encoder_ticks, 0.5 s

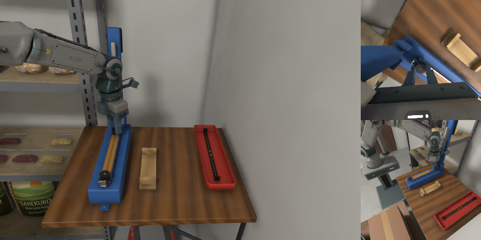R joints -33 41 15 76 -11 61 8, 514 416 89, 3 4 -100, 66 -75 -1, 25. Torso joints 469. Base. Camera 636 -306 575, 12 84 -53, 99 -10 7
1669,2516,2218,2913,1924,2747,2137,25,469,0,0,2048

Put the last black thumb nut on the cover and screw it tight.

1722,2530,2300,2907,1878,2761,1836,40,469,0,0,2048
